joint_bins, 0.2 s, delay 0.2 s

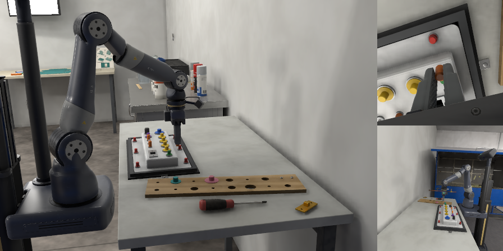R joints -23 21 96 0 62 24, 416 152 109, 0 0 -100, -2 -100 0, 12. Torso joints 461. Base. Camera 237 -1196 531, 16 95 -26, 99 -17 -3

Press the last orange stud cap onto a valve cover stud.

102 129 123 127 134 154 0 128 128 128 128
